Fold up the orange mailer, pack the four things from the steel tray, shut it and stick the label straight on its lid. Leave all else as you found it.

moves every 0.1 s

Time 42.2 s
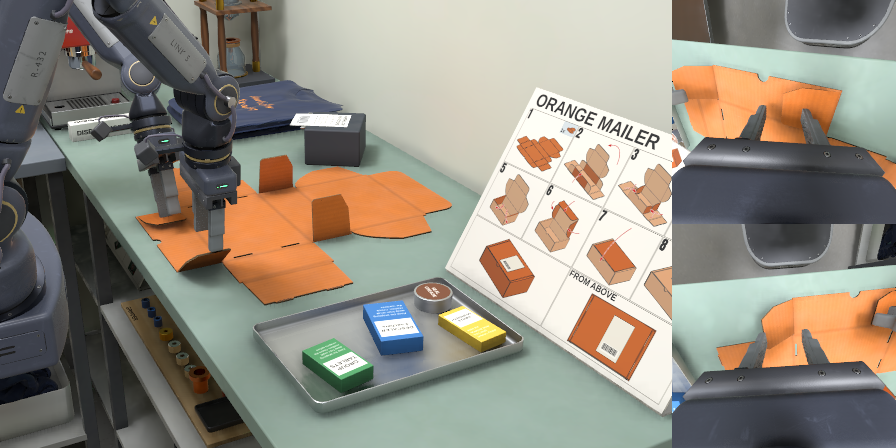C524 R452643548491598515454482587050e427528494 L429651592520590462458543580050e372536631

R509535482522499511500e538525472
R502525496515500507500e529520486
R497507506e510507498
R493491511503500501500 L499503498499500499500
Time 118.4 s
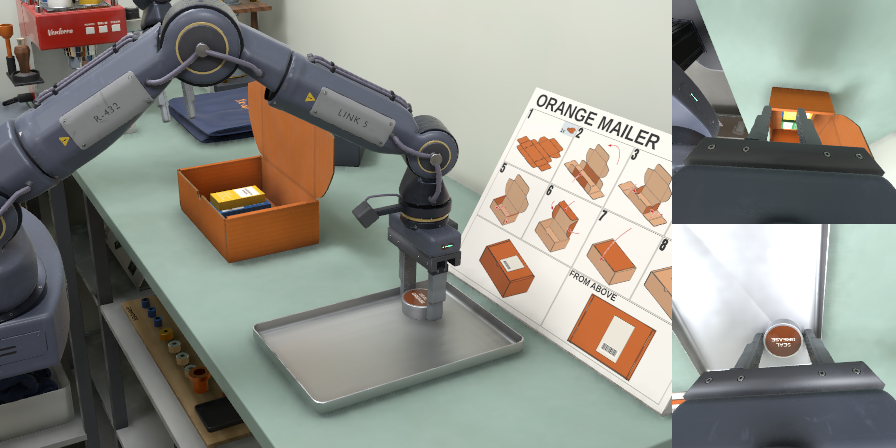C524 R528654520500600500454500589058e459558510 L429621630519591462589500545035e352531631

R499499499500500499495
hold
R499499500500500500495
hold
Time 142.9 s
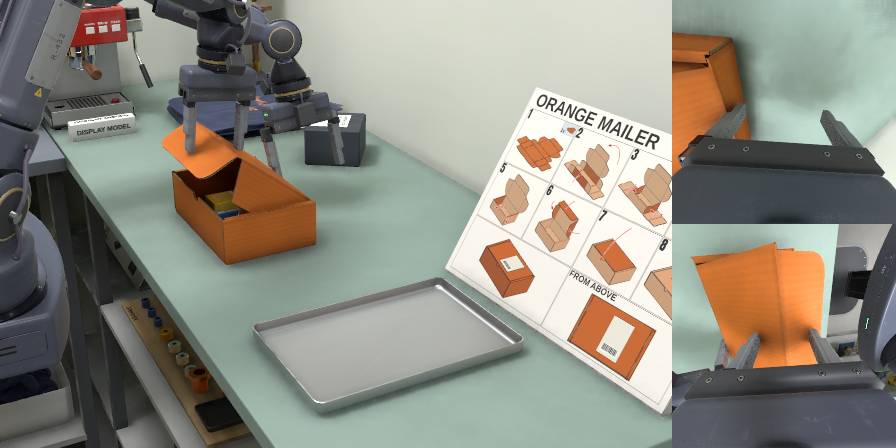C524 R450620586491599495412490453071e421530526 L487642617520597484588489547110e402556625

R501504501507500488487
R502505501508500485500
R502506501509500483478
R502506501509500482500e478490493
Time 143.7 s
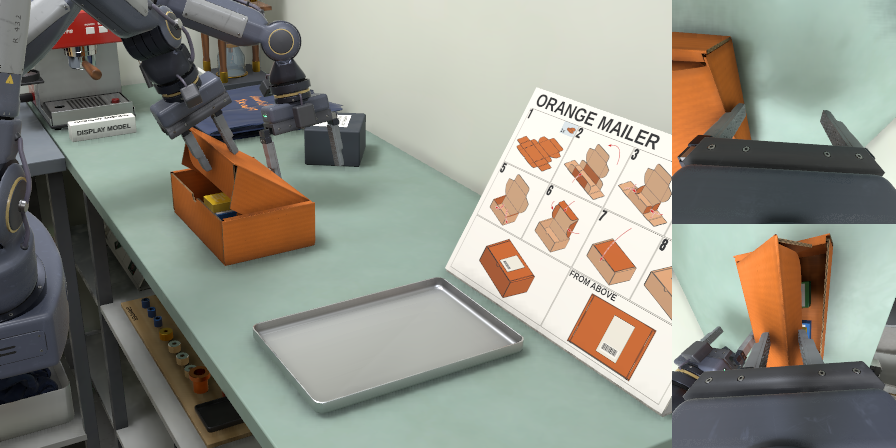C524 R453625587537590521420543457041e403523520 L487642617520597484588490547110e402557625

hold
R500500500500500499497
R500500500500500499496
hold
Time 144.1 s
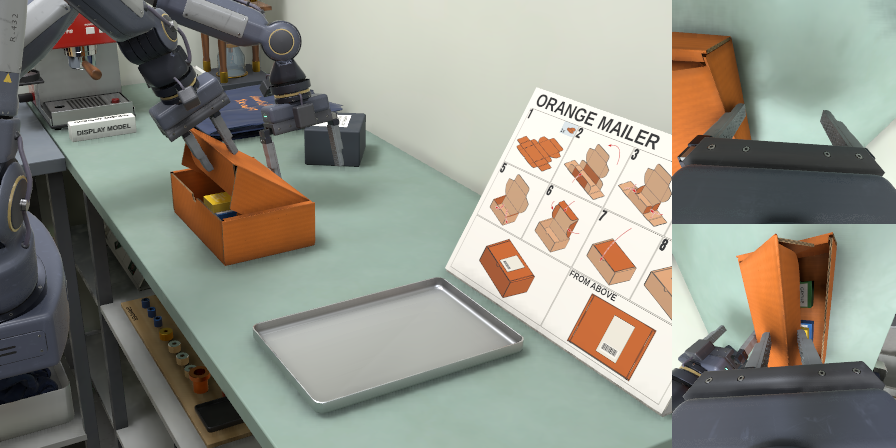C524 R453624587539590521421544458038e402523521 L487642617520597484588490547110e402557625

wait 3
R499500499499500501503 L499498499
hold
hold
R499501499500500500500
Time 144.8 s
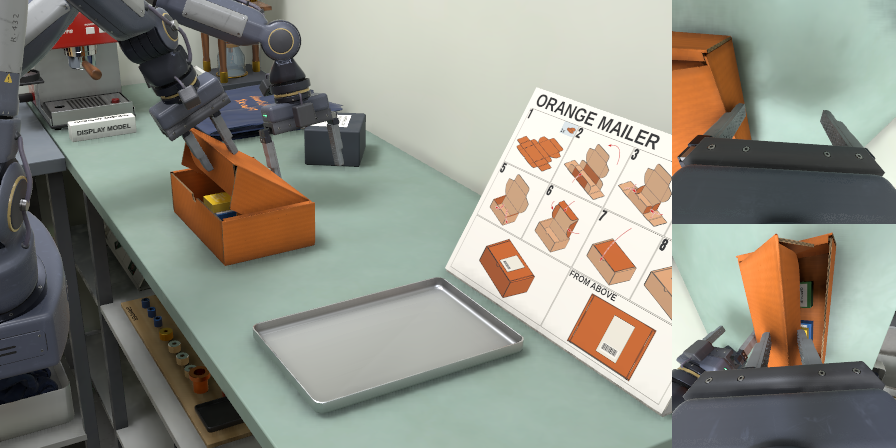C524 R453624587538590521421544458038e402523521 L487642617520597484588490547110e402556625

hold
R500500500500500500497
hold
hold
R498506499503500495509
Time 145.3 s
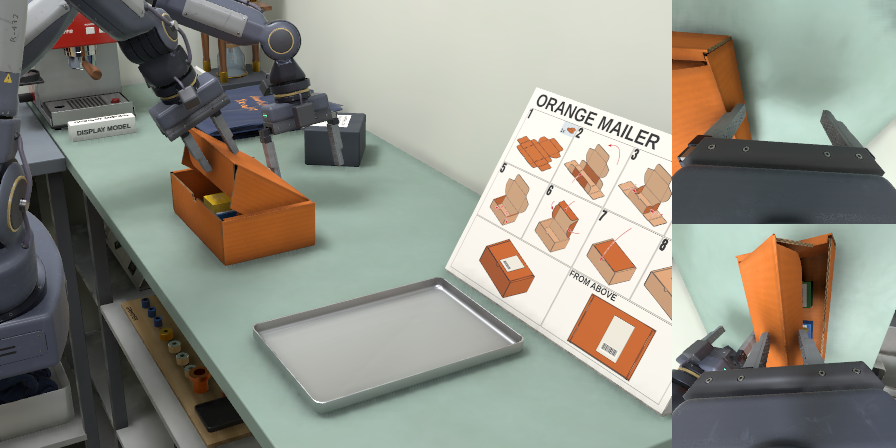C524 R453625587538590521421544458041e402523521 L487642617520597484588490547110e402556625

R496512497505500490510
R494514497506500489503
R495513497505500490513
R496511498504500492500 L500500499
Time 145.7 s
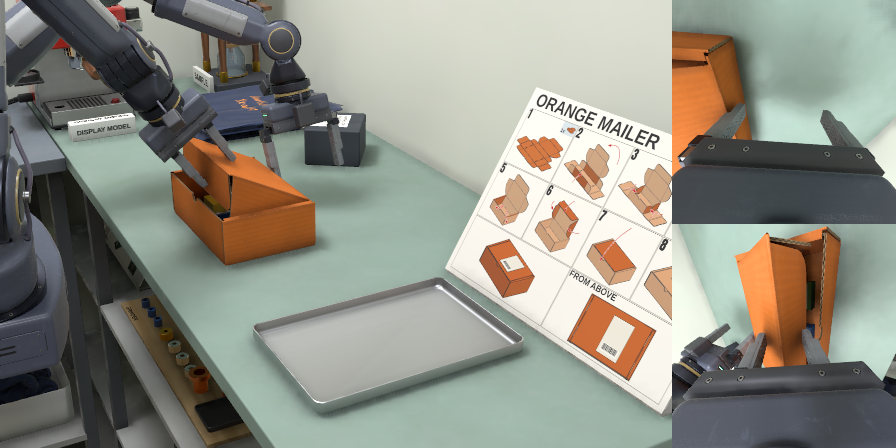C524 R451630586551581528428558462052e387524529 L487642617520597484588490547110e402556625

R496510498502500496505
R495507497496501507500e523497494
R494504495490501518500e562490474
R494504495487500524500e571495473
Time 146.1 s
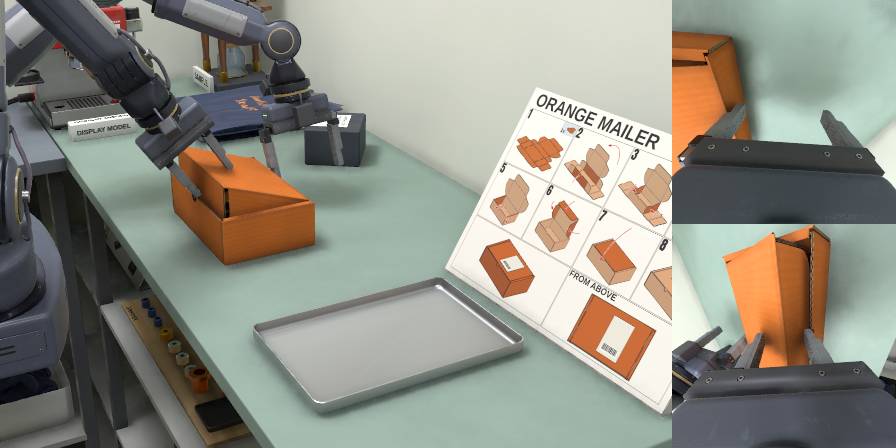C524 R449633585544587523423550460057e393524528 L487642617520597484588490547110e402557625

R493506495487500526500e560504486
R493506496487500526500
R494506497488499525500
R496508498490499520500
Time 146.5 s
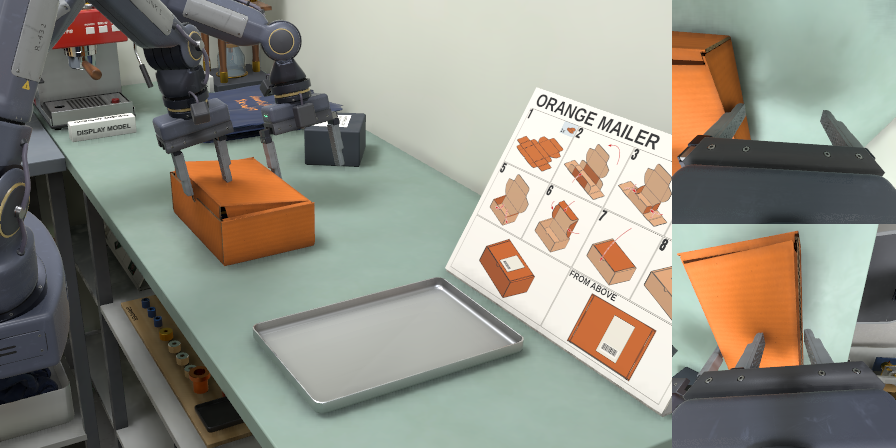C524 R447635584511599506412512454057e414527526 L487642617520597484588490547110e402556625

R497510499494500512500
R498509499498500505500
hold
hold
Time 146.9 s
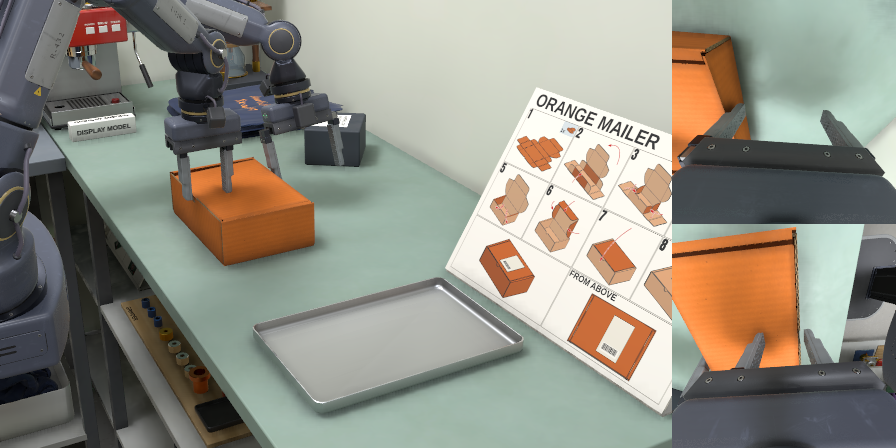C524 R447638584500600501412501453057e419530528 L487642617520597484588490547110e402556625

R499498498 L499497501500500500460
R500478496 L498487510500500500460
R504458491500500501479 L496475521501501499460
R513457479503500502500 L491465530504505493500
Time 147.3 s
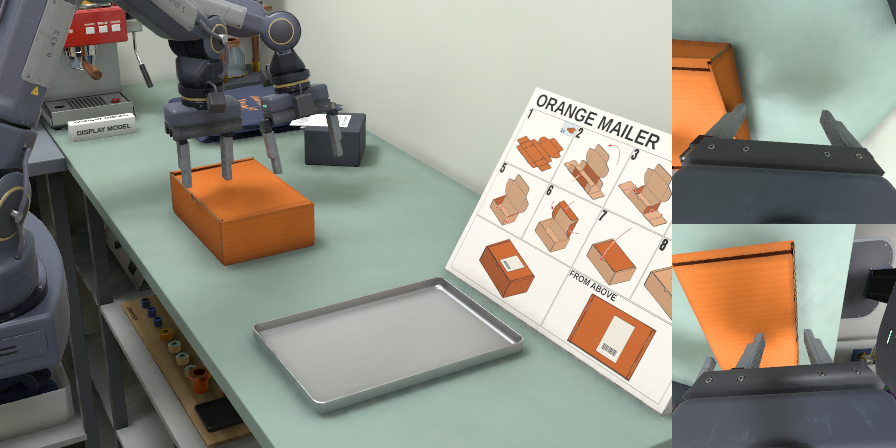C524 R448629582500600501412500453057e418528523 L486637621520597484588489546101e400555626

R522470465506500504500 L486461538507510486460
R526483458510500506500 L480463541509513484460
R528489456513500507500 L477468543509513484473
R530491454514500507500 L480475549509513483500
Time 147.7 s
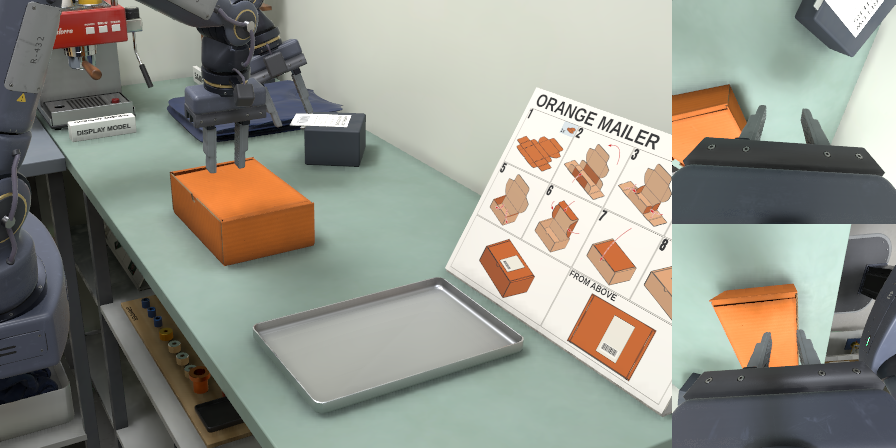C524 R458620566492599514412499453036e421525503 L479621639539592490589465528045e382544634

R529491456515500507500 L484483553509513483500
R529491456515500508500 L488488557509513483500
R527491458514500507500e507504481 L489489559509513482500
R516494475508500504500 L490492558509513483500
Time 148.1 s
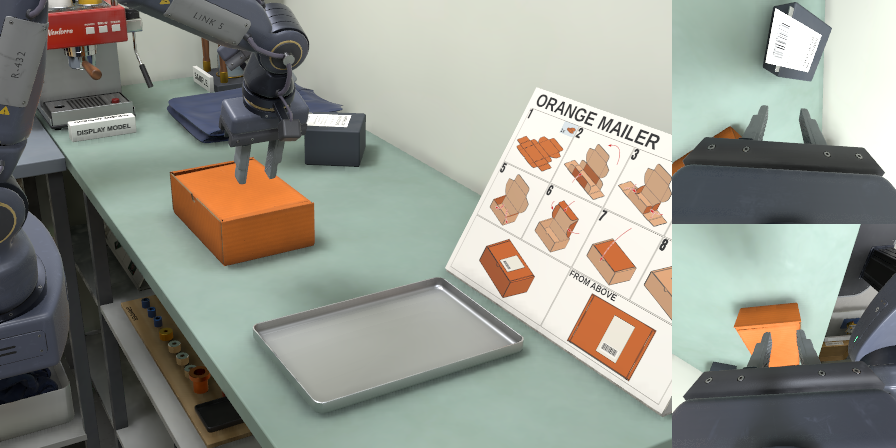C524 R471616547481592536412500453036e423526490 L473615663560580492580441505045e366546646

R504498492 L490498555509512484500
L492519543506508490500
R499500500 L494536528
L497528511
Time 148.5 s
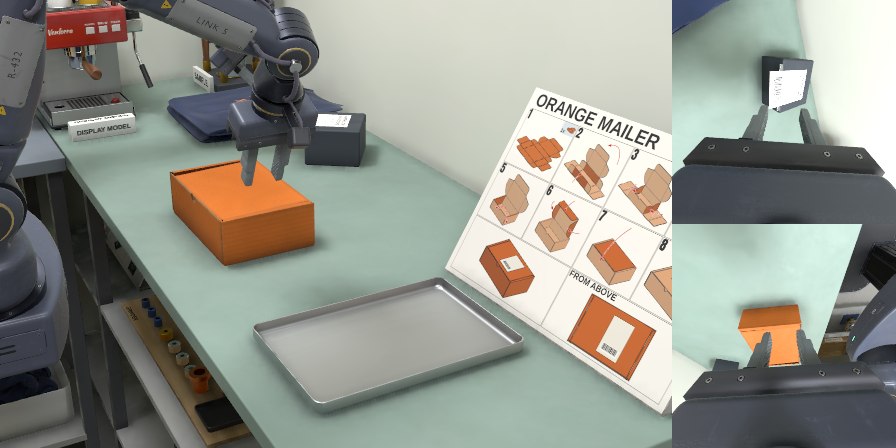C524 R472616545480591537412500453036e423526489 L470622682570571491571430491045e360558657

hold
hold
L499499499
L501501499
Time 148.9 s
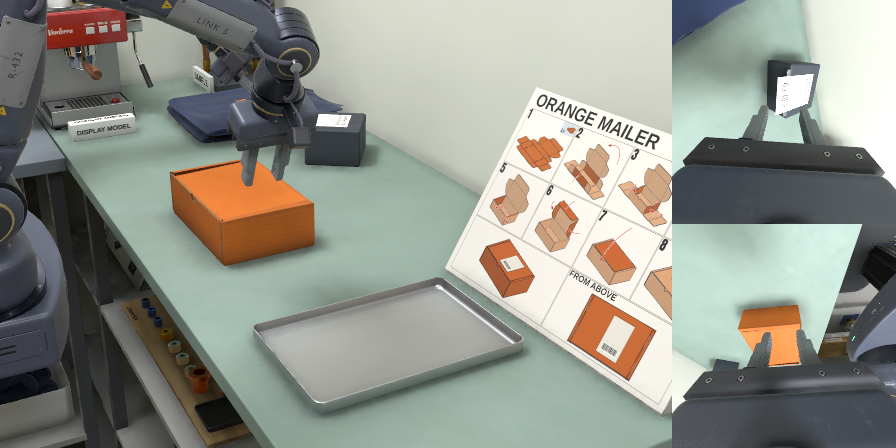C524 R472616545480591537412500453036e423526489 L470625682570571491571430491045e360559658

L510511498
L519521496
L521523495
L518518496
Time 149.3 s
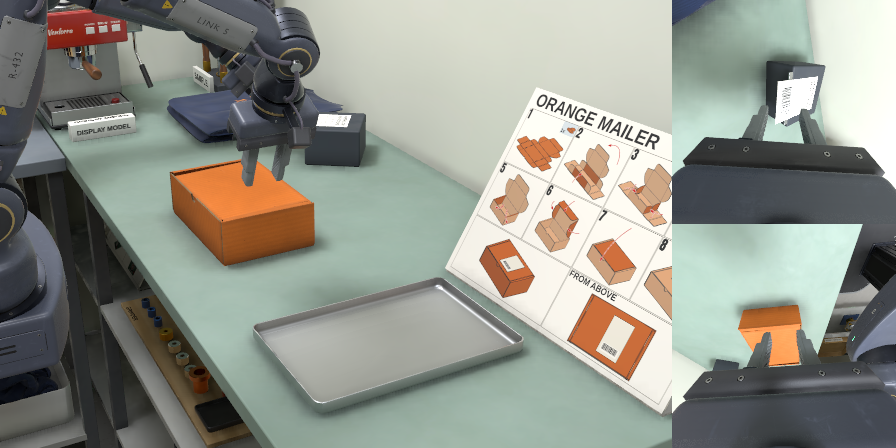C524 R473616545480591537412500453036e423526489 L476632681570571491571430491045e366565659

L514514497
L511511498501500499485
L506506499
hold
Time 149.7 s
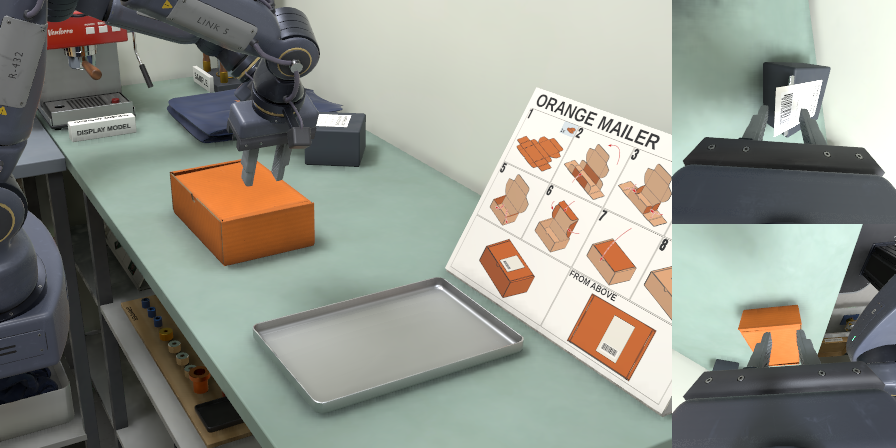C524 R472616545480591537412500453036e423526489 L481637681570571491570429490045e371569660

L499499499
hold
hold
L500498499500500500486
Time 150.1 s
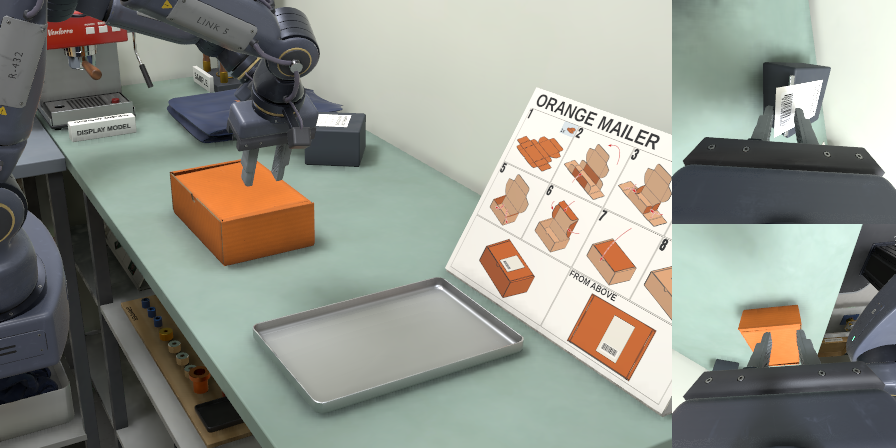C524 R472616545480591537412500453036e423526489 L481637681570571492570429490030e371569660

L501495499
L503492499500500500491
L504491499
L505493499
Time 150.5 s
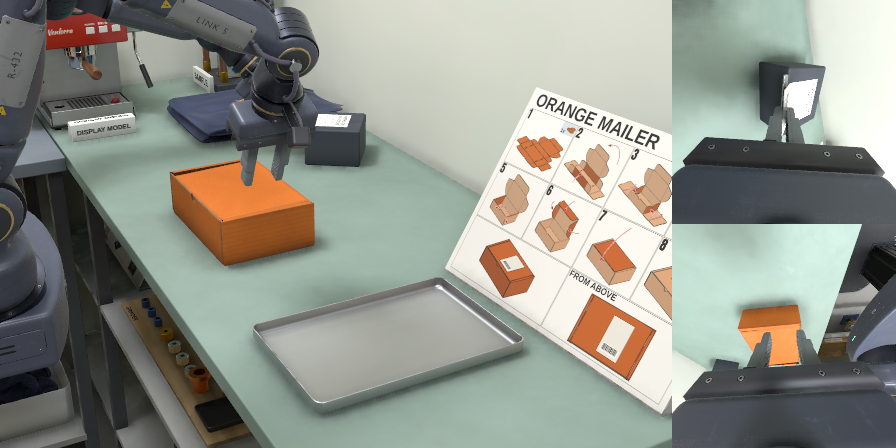C524 R472616545480591537412500453036e423526489 L482635681570571492570430490005e372568659

L503496499500500500495
L500497499
hold
L499497499
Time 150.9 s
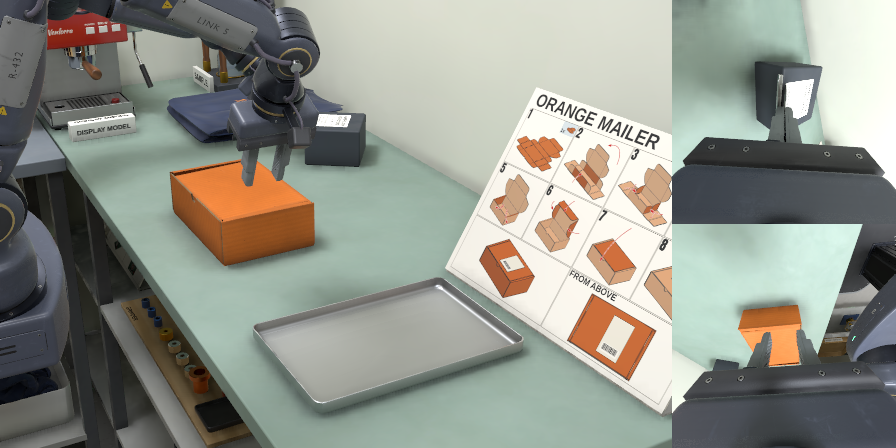C524 R472616545480591537412500453036e423526489 L483634681570571492570430491000e372568659

L501487499
L504476498
L505471498
L504469497
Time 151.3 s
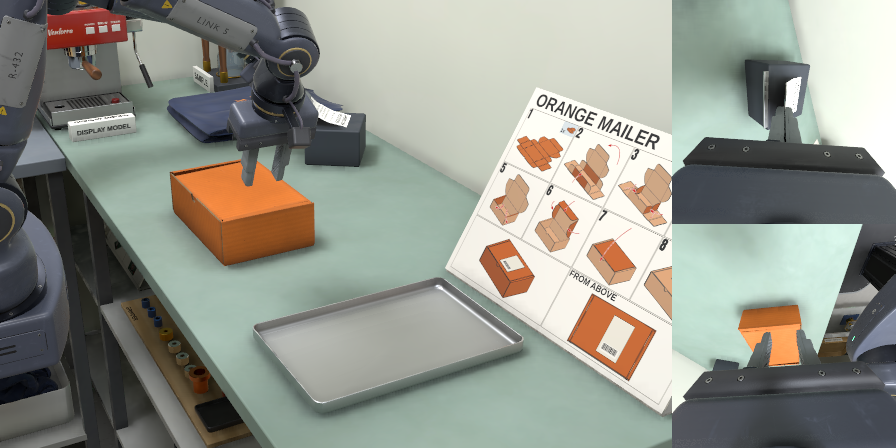C524 R472616545480591537412500453036e423526489 L485626680570571491570430490000e373565657

L503457494
L502449485
L496459467500498500500
L490479448500496500500
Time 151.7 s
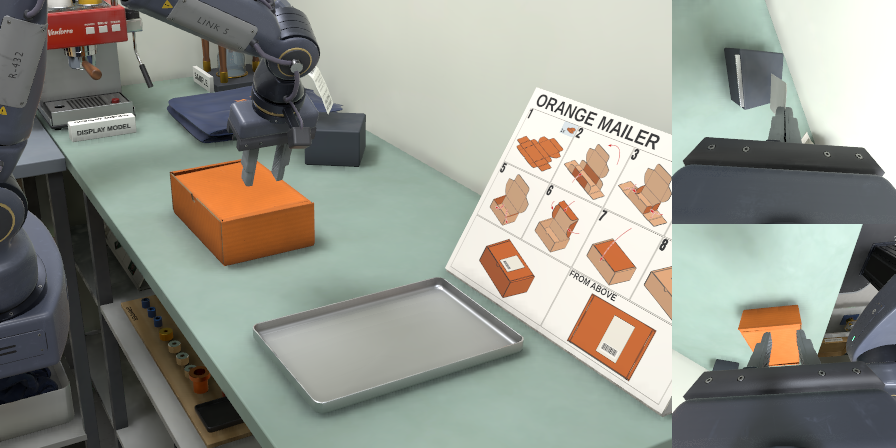C524 R472616545480591537412500453036e423526489 L485608673570571492571430491000e371554651

L486493440500492500500
L485498439500487500500
L485500442500486500500
L485500444500486500500
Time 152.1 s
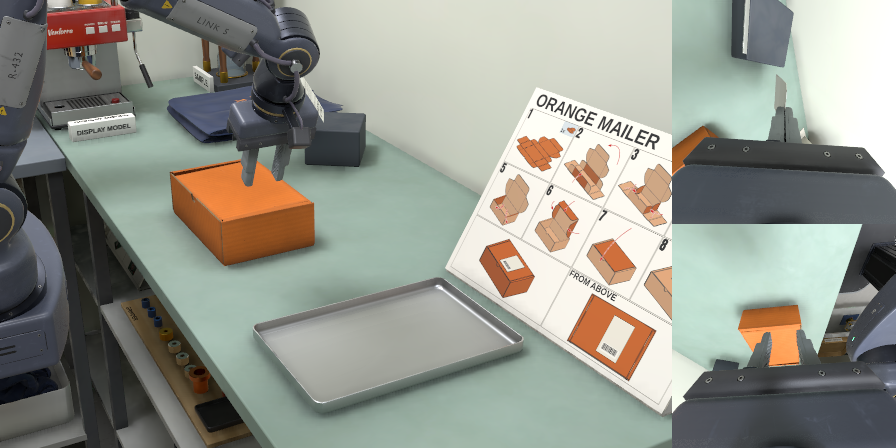C524 R472616545480591537412500453036e423526489 L480607648570571504571429502000e366536634

L486500447500486500500e501472451
L486499447499486500500e500479455
L487500449499487500500e501484460
L486499448500487500500e502486458
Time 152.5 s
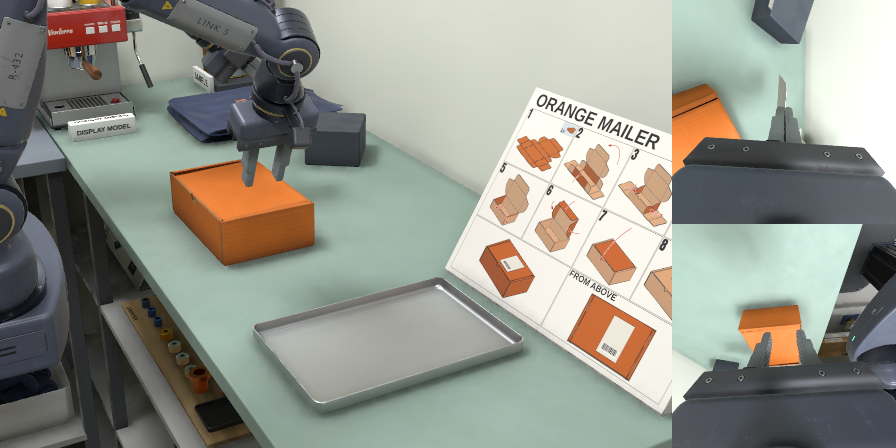C524 R472616545480591537412500453036e424527489 L474607625568571517569429517000e366526615

L486499447500486500500e502489458
L485499442500485500500e503492458
L485501442500486500500e506496461
L486510445499490500500
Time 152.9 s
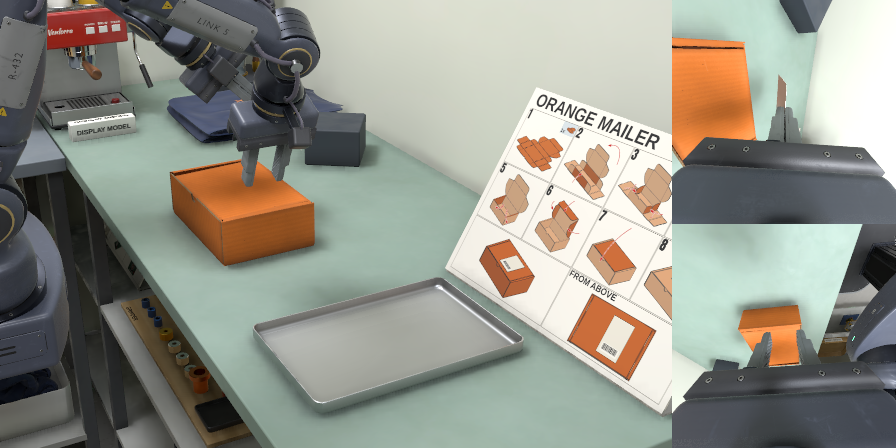C524 R472616545480591537412500453036e424527489 L468607601563571531564429530000e366522597

L489517455
L493512475
L497504492500500500500
hold
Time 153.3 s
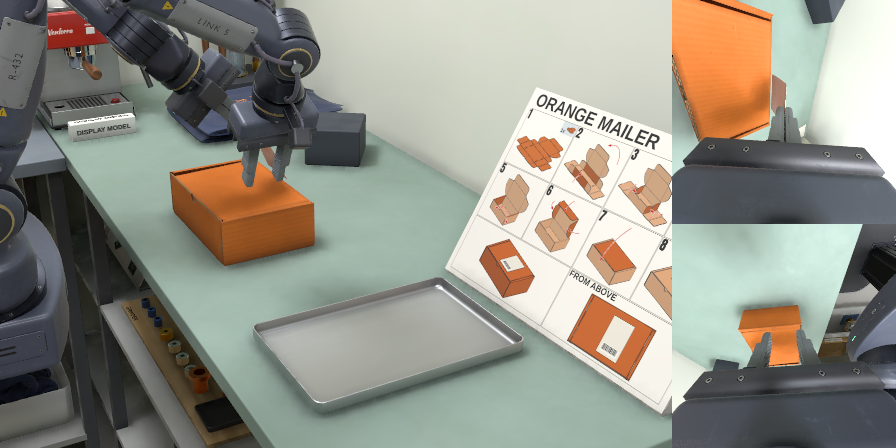C524 R473616545480591537412500453036e424527489 L465612589562571534563429533000e369523589

hold
hold
R500500503500500500535 L497502498
R508502519500500498500 L489517492
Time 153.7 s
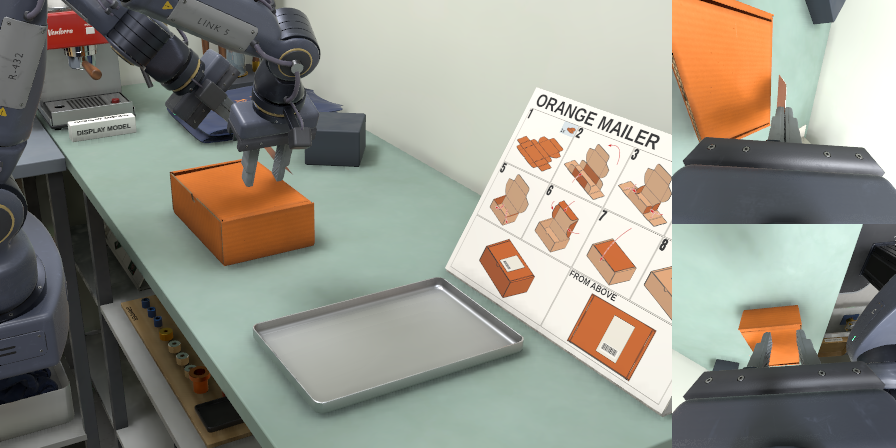C524 R473616546480591537412500453036e424527490 L465612589562571533563429533000e369523589

R518505538499500495500 L480533486500499500500
R523506548498500494500 L478533486
R523506548498500494500 L482524490
R521506547499500494500 L486519494
